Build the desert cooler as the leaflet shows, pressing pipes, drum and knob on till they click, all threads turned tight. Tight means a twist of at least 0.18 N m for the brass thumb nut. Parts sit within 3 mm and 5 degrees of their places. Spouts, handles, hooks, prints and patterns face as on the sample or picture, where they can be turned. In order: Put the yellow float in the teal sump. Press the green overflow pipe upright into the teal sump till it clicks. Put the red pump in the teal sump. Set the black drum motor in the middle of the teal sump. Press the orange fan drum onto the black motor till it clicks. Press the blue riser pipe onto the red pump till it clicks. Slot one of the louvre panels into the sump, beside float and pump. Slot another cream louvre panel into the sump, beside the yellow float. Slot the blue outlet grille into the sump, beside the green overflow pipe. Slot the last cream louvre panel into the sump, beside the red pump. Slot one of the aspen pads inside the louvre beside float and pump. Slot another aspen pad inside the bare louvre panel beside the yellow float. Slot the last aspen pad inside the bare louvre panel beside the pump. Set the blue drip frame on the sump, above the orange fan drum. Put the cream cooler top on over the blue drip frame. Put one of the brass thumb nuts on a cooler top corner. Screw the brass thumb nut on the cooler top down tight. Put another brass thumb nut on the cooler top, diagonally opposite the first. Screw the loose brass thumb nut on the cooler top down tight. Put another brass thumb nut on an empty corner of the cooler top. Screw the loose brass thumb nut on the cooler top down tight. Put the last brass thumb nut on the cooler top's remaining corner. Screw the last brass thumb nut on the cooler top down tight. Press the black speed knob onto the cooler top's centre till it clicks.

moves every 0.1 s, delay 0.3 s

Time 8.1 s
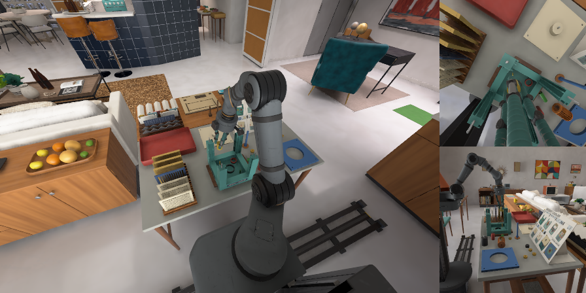C548 R500665399482598507490491599031e527556350

R500536500
R500524499
R500514499
R500506499
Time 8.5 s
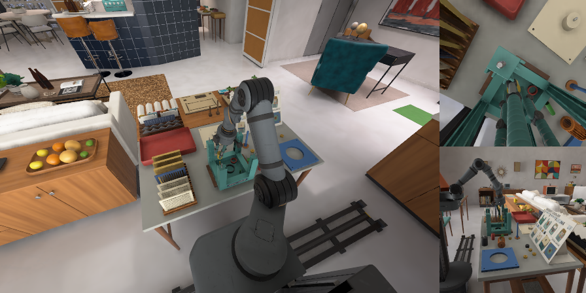C548 R500685399482598507490491599031e525565359

R500502500
hold
R500500500
hold
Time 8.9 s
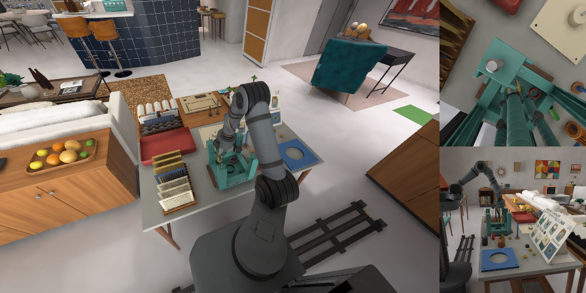C548 R500688399482598508490490599031e524568361

hold
R500502500500500499500
R500504499500500498500
R500505499500500498500
R500505500
R501506500
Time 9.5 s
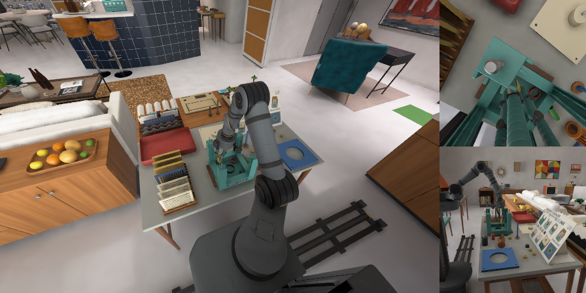C548 R500689399483598508490490599031e523568362

R501505500
R500503500
R500501500
hold
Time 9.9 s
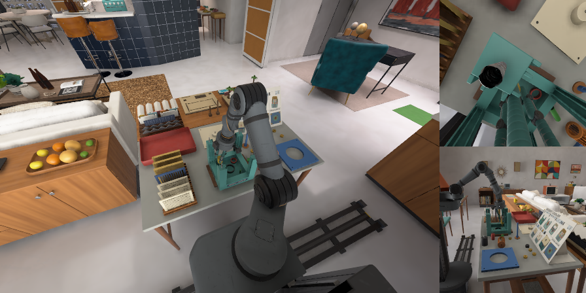C548 R500692399484598508490490599031e522570363

hold
R500505500
R500510500
R500513500
R500514500
